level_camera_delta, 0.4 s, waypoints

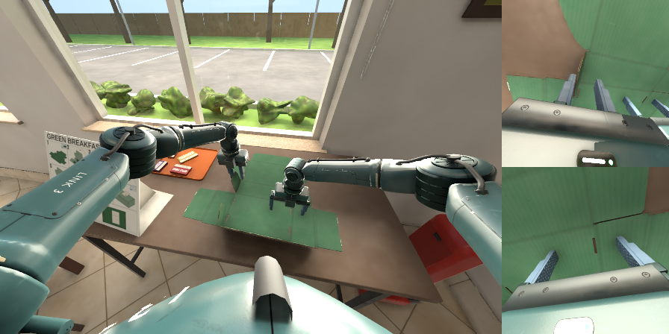R 140 555 376, 0 100 2, 98 0 -21, 109. L -57 495 501, 12 99 -3, 96 -12 -23, 35. Base. Head 5 42. Camera 569, 0 67 75, 100 0 0

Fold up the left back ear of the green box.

R501522497499497500501 L554513489497500488499 B500500500
